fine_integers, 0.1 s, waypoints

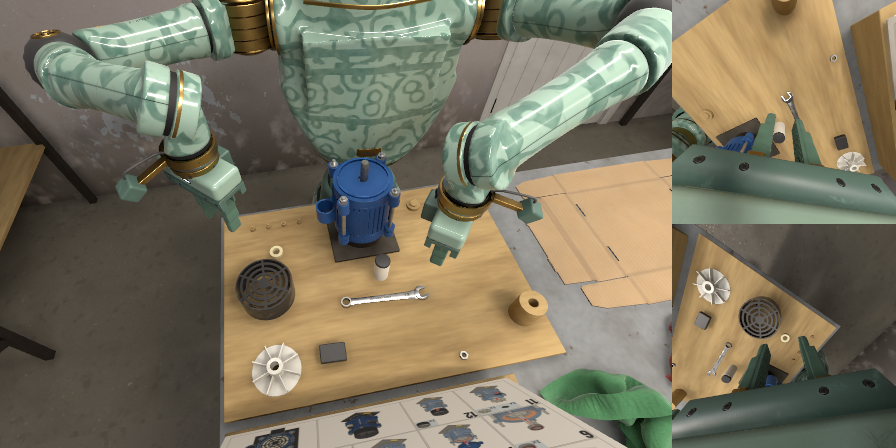R 445 -280 1034, 0 1 -100, -61 -79 0, 40. L 506 69 985, -1 0 -100, 84 -54 -1, 25. Base. Camera 800 -112 1483, -59 2 -81, 7 100 -2
44526,-27967,103414,-29687,10109,43,4016,50650,6942,98547,-27559,-14976,54,2474,0,0,0

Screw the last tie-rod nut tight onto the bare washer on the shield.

44478,-27930,103329,-29683,10163,33,4017,53625,8148,95988,-26030,-17638,-75,2474,-17,-16,0
